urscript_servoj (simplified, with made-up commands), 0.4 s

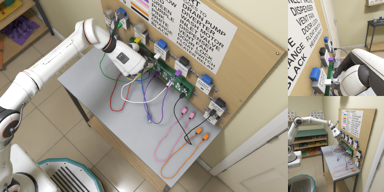R joints -10 27 77 151 -76 -10, 814 -48 302, 67 -7 -74, -24 -96 -12, 7, tips 16 47 176, 22 86 179, 9 64 89, -15 61 80, -32 60 72. Torso joints 493. Base. Camera 362 -460 1368, 27 27 -92, 69 -72 -1
servoj([-0.1738, 0.4775, 1.3371, 2.6302, -1.3266, -0.1686])
rq_move(242)
set_thumb([0.016, 0.047, 0.176])
set_index([0.022, 0.086, 0.179])
set_middle([0.009, 0.064, 0.089])
set_ring([-0.015, 0.061, 0.080])
set_little([-0.032, 0.060, 0.072])
set_torso([0.493])
set_base([0.000, 0.000, 0.0000])

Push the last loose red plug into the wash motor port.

servoj([-0.2499, 0.2380, 1.7200, 2.3943, -1.1199, -0.1617])
rq_move(226)
set_thumb([0.020, 0.041, 0.176])
set_index([0.021, 0.093, 0.178])
set_middle([0.009, 0.062, 0.103])
set_ring([-0.014, 0.058, 0.091])
set_little([-0.030, 0.056, 0.082])
set_base([0.000, 0.000, -0.0001])
